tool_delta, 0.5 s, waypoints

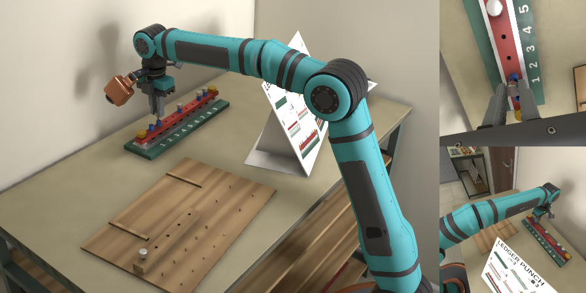R -189 774 1362, 0 100 0, 82 0 -58, 17. Base. Camera 878, 0 55 83, 100 0 0

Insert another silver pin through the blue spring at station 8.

R500500514500500500483 B500500500
